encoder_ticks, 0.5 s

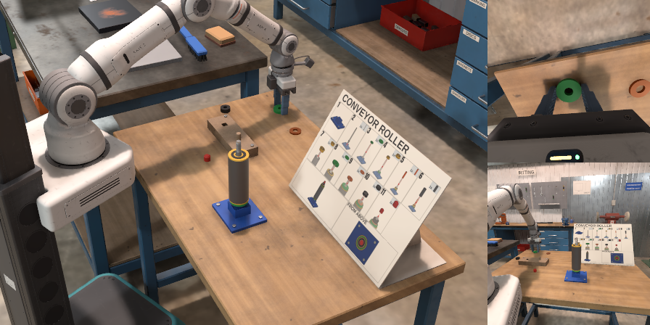R joints 13 61 68 0 51 15, 720 -150 813, -1 0 -100, -46 -89 0, 45. Torso joints 515. Camera -757 -1294 1943, 61 54 -59, 66 -75 0
2193,2745,2826,2047,2625,2218,45,515

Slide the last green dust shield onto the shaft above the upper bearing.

2206,2682,2889,2051,2623,2208,37,515
